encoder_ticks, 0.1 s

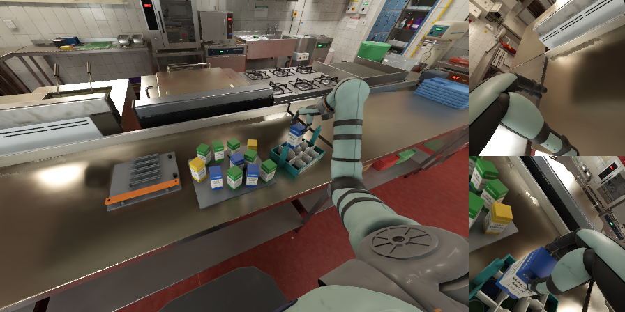R joints 35 41 31 92 95 -135 26, 492 -479 210, 0 0 -100, 97 25 0, 39, tips 13 18 106, 20 69 107, 2 69 108. L joints 130 113 -113 111 -133 95 -148, 420 503 335, 0 0 -100, -77 -64 0, 81, tips 13 10 103, 18 -89 104, 3 -90 105. Torso joints 296. Base. Head -22 41. Camera 109 -31 568, 65 -28 -71, -37 -93 3
2451,2517,2404,3092,3125,517,2348,39,13,18,106,20,69,107,2,69,108,3527,3330,767,3305,539,3128,367,81,13,10,103,18,-89,104,3,-90,105,296,0,0,2048,1798,2515

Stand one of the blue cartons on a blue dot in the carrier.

2454,2518,2402,3091,3124,516,2349,24,14,31,104,21,64,107,2,63,107,3527,3330,767,3305,539,3128,367,81,13,10,103,18,-89,104,3,-90,105,297,0,0,2048,1800,2515
